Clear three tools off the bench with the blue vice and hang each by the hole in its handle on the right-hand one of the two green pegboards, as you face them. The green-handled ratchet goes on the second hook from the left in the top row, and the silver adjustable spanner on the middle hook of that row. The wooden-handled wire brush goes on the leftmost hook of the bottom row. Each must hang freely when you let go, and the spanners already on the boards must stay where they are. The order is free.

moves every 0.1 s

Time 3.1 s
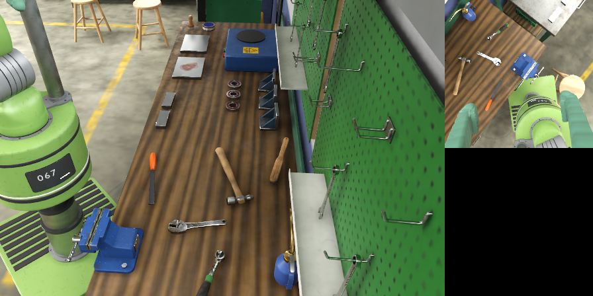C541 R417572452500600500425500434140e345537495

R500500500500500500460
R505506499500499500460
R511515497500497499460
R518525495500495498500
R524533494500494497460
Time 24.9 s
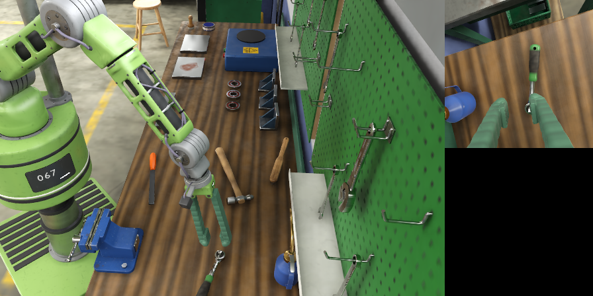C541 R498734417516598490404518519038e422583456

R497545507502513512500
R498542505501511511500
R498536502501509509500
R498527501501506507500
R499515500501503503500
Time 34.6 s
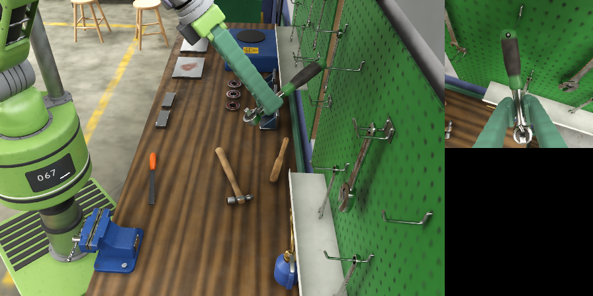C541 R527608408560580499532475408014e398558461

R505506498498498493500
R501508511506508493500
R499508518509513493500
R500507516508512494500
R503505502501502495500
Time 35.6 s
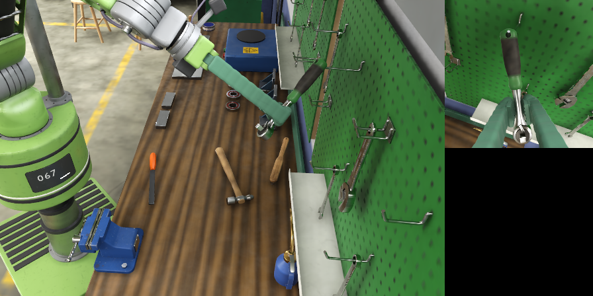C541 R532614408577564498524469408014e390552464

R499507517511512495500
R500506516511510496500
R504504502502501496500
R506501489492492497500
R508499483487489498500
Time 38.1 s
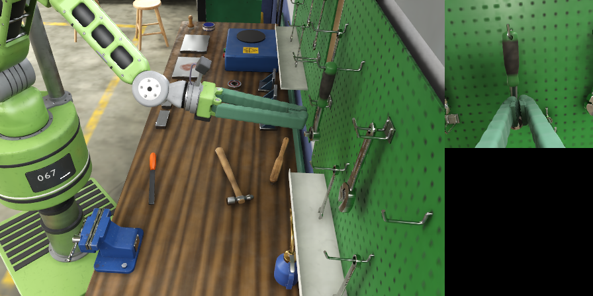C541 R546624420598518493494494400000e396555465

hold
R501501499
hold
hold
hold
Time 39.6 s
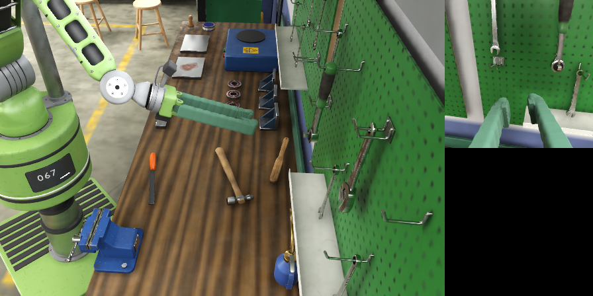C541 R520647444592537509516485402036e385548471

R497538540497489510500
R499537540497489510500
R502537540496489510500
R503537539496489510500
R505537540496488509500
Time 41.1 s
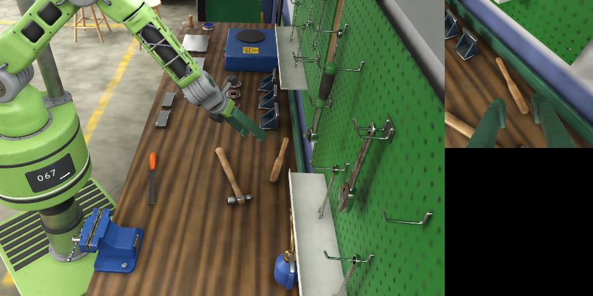C541 R531708509551579535576477439046e422571486

R513535536492490502500
R515535535492491502500
R517536534493491501500
R518536534493492500500
R520536532493492500500
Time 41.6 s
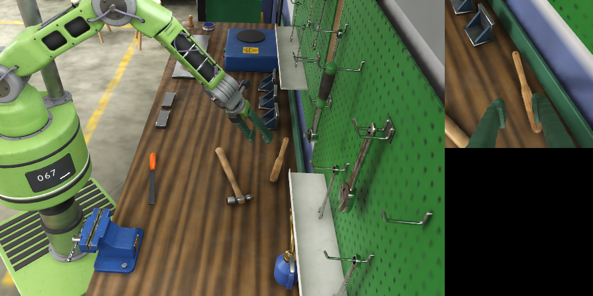C541 R540729529542585531586472458046e435589498

R523536529493493499500
R526537526494495498500
R528535521494496498500
R528531515495498499500
R525525509496500498500
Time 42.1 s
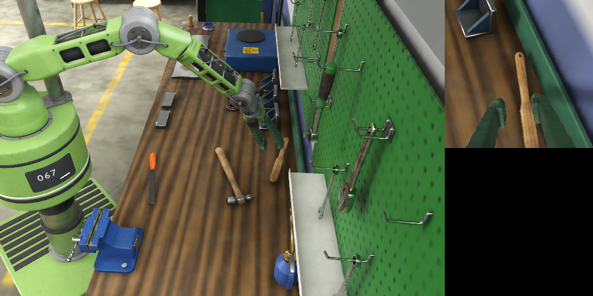C541 R554748540540589524590468469046e445614509

R521518504497500498500
R512509502
R504503500
hold
hold
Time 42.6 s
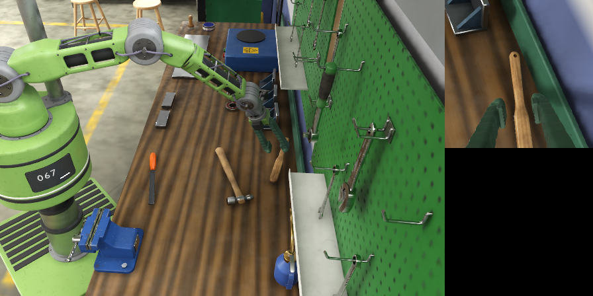C541 R559752541541588522589466470046e447623511

R507511504
R513521507
R513526507500501500500
R511522506500501499500
R506517504
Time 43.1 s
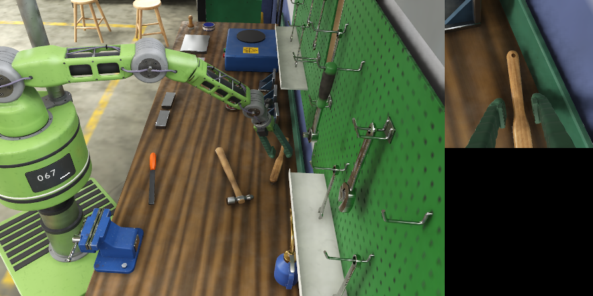C541 R564762544541589522589467469046e448639512

R504512502
R502507501
hold
hold
R500500500500500500460
R500500499500500500460
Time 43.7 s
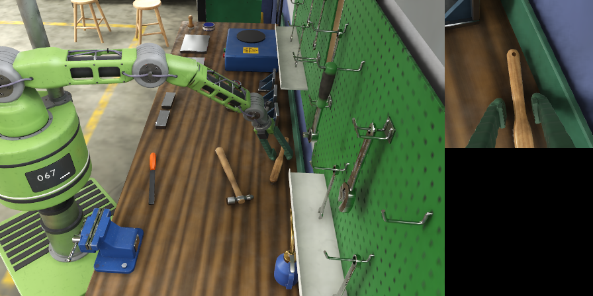C541 R565765545541588522589466469046e448643512

R500500499500500500460
hold
hold
R500500500500500500460
R500500500500500500466
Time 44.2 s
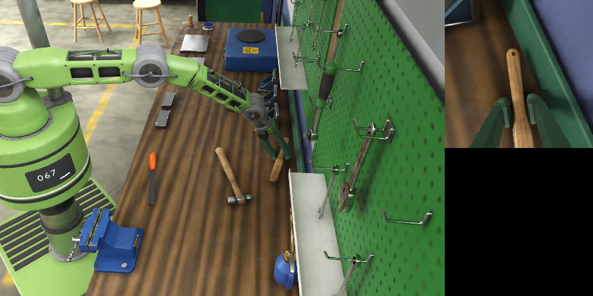C541 R565765544541588522589466469025e448643512

hold
hold
hold
hold
hold
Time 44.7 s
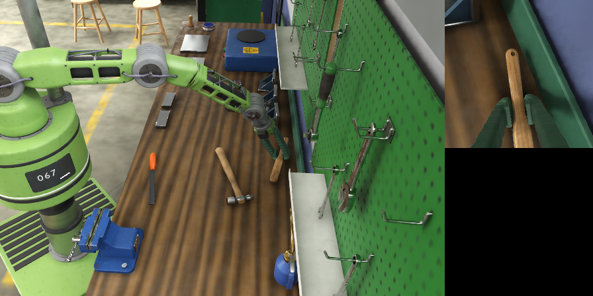C541 R565765544541588522589466469020e448643512

hold
hold
R491493501500502502500
R480485500499505504500
R472476497498507505500
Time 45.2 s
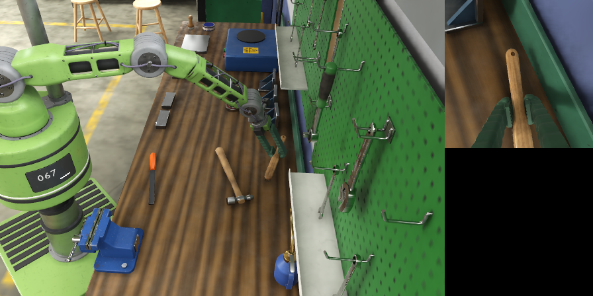C541 R559761544540590519588468464020e448635513

R467471494497509505500
R466466490497511505500
R466462485497513505500
R468460480497514504500
R471460477497514503500
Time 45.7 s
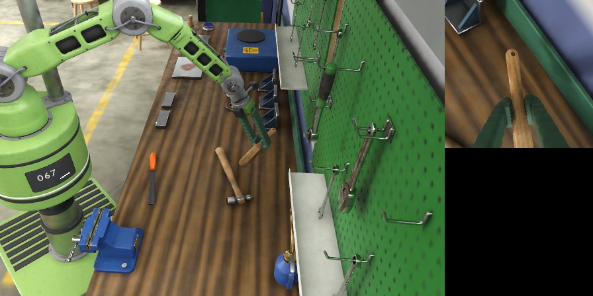C541 R541741536539592507579471446020e440603515

R474460475497515502500
R477459472498515500500
R479459470498515499500
R480460468498515498500
R482460467498516497500
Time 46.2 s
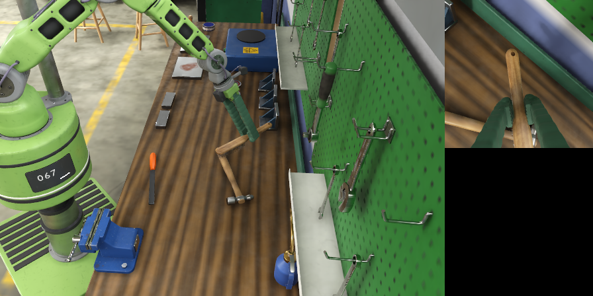C541 R528719520542591495560468427020e427579512

R484460466499516496500
R486460464499516495500
R488460463500515495500
R489460463500515494500
R491460463500516492500
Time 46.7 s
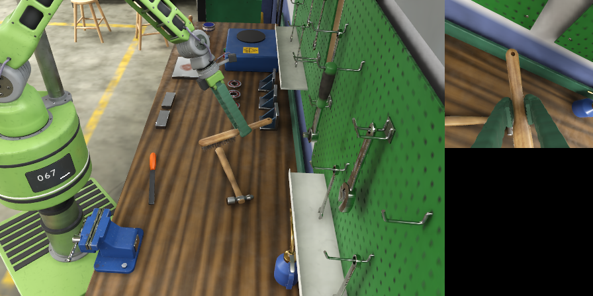C541 R520697501549585483532464413020e412562505

R493459463500515491500
R495459463501515491500
R497459463501515490500
R500459464501514490500
R505459466502514489500
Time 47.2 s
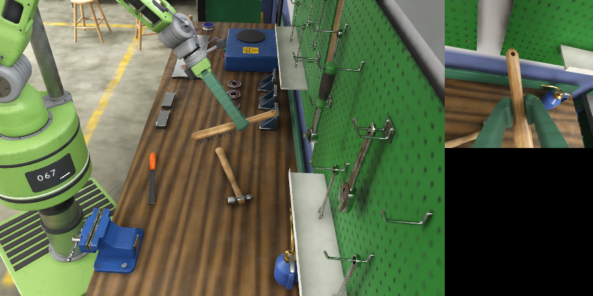C541 R519674480558576471500464407020e397551499

R511459468502513488500
R518462473501510489500
R524466480501508491500
R525474488501506493500
R522483494500503495500
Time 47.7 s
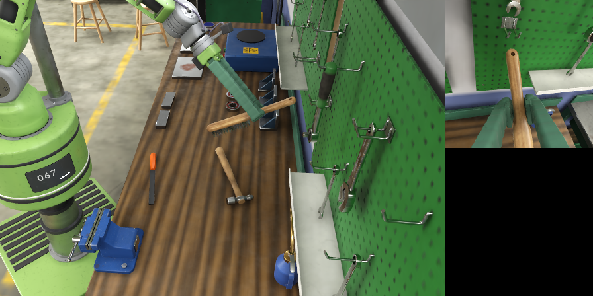C541 R530657469565567464480469407020e394549496

R513491498
R504496500
hold
hold
R501496500
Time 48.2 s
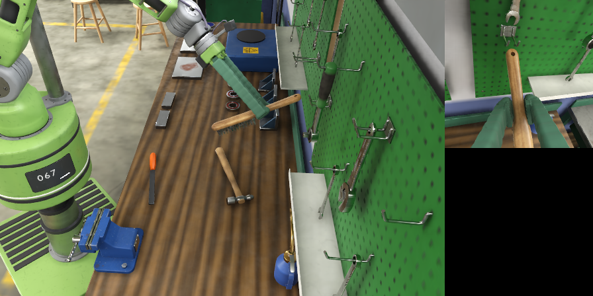C541 R532655469566566463479469407020e395550497

R502491500500499500500
R504488500
R507487499
R511490499
R512494500499500500500
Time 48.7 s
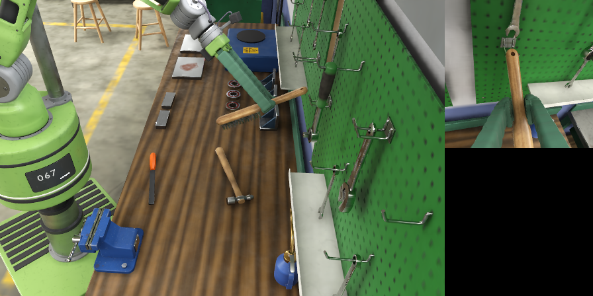C541 R536649468566566464480469407020e395550496

R510499500
R508503499
R506506499
R504506500
R503507500
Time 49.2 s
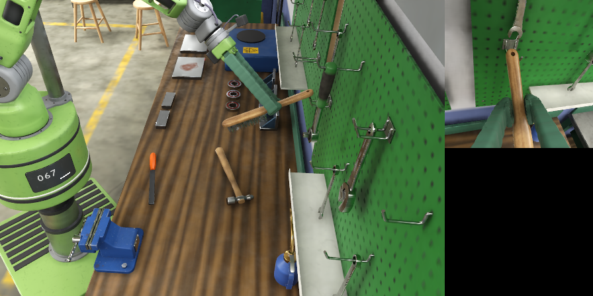C541 R540652468566565463480469407020e399552496

R503509500500500499500
R505512499500500496500
R506513499499500494500
R505512499499500492500
R505510499499500490500
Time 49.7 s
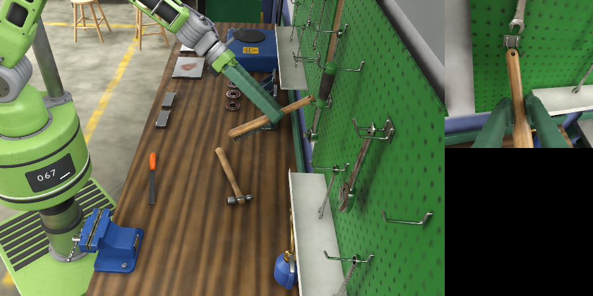C541 R543658468573557463476470408020e403554496

R506510499499500489500
R507510499499500488500
R508511500500500487500
R509511500500500486500
R509510499499500485500
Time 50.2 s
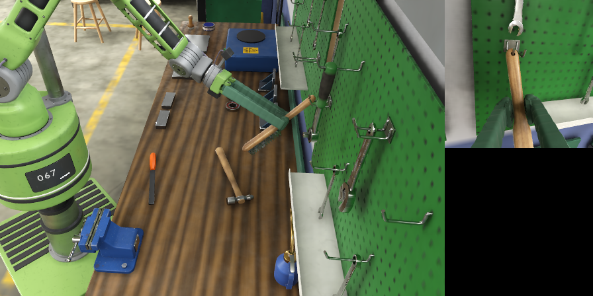C541 R548663467586535462470475408020e412561497

R510510499499500485500
R510509499500501486500
R510508499499501486500
R511507499499500486500
R512507498499500486500
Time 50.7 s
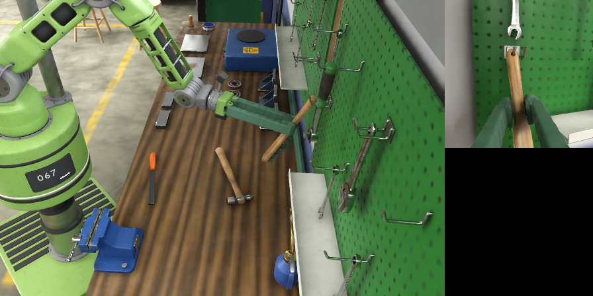C541 R555667467592508462463484408019e427576497

R513506498499500487500
R514505498499500487500
R516504498499500486500
R516503497499500486500
R516502497499500487500
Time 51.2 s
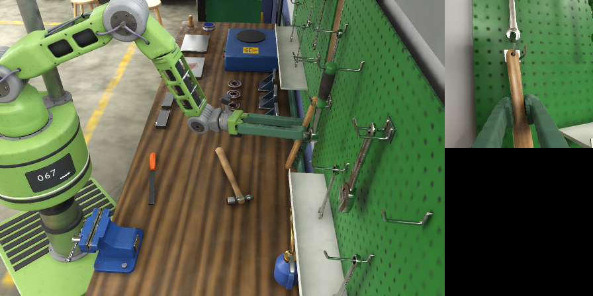C541 R563669467591481462460493408019e440599497

R513501498499500489500
R510501499499500492500
R505500499499500496500
R501500499
hold
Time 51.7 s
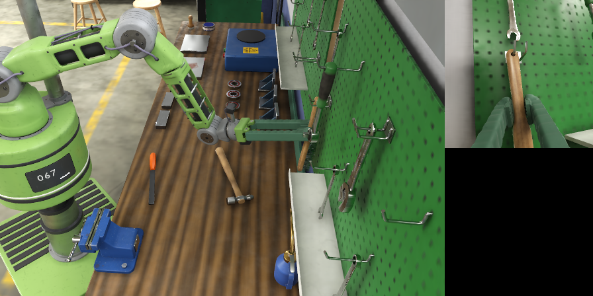C541 R567670466588471463460496408019e445611496

hold
R500500500500500500516
hold
hold
hold
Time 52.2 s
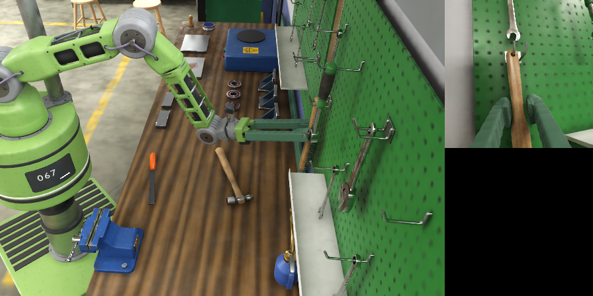C541 R567670466588471463460496408032e445610496

hold
hold
R498500501
R491501504500501500500
R483500507
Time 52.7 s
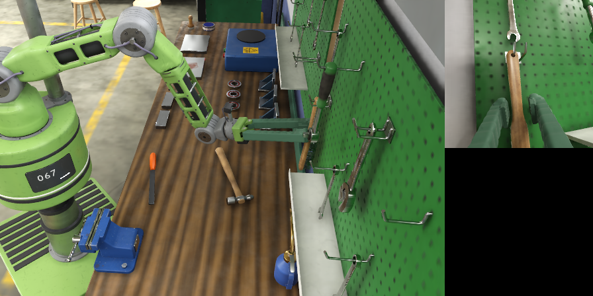C541 R564670467588472462459496409036e445610497

R475499511500502500500
R469499513500504499500
R464500515500506499500
R463500516500507499500
R464500515500507499500
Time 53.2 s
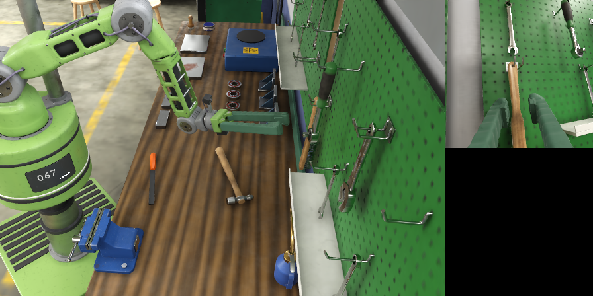C541 R545670475585472455452496412036e442603506

R467500514500506499500
R473500511500505499500
R480500508
R490500504
hold
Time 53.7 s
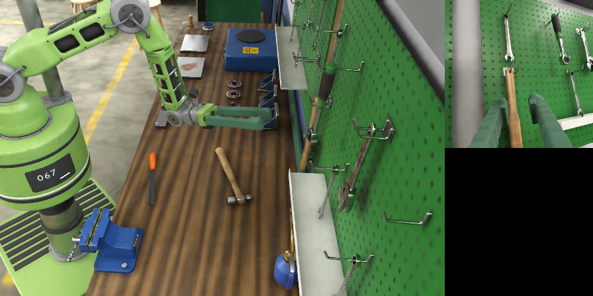C541 R535670480582471451448497415036e439601515

R501500500500501500500
R500500500
hold
hold
hold
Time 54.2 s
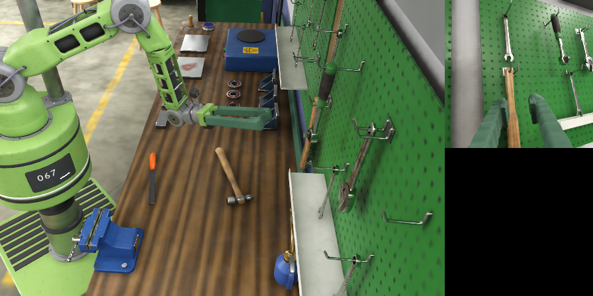C541 R535670480582472450447497415036e439601515

hold
hold
hold
hold
hold
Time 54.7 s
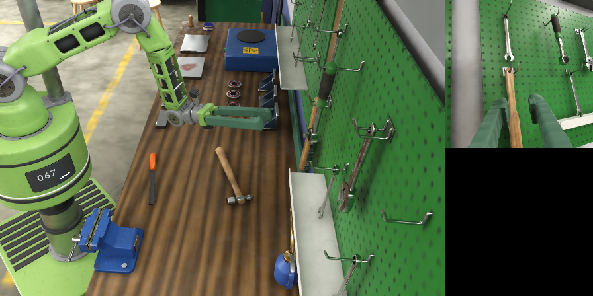C541 R535670480582472450447497415036e439601515

hold
hold
hold
hold
hold
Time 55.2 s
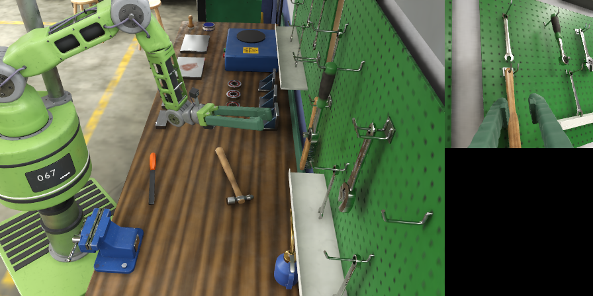C541 R535670480582472450447497415036e439601515

hold
hold
hold
hold
hold
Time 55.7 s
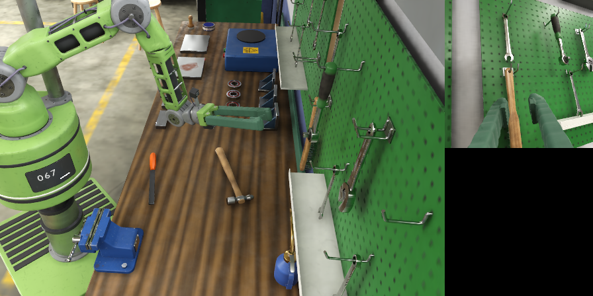C541 R535670480582472450447497415036e439601515

done
